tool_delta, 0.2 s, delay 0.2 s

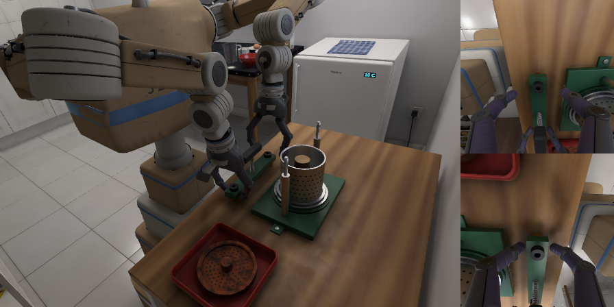R -30 430 496, 10 98 14, -80 0 60, 42, tips 0 -29 146, 0 29 147. L 65 400 629, -11 98 -14, 80 0 -60, 73, tips 0 47 146, 0 -42 147. Base. Camera 459, -5 54 84, 100 9 0

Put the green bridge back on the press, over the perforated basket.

R500500500500500500474t500509500i500491500 L505500529500500500472t500487500i500519500 B500500500
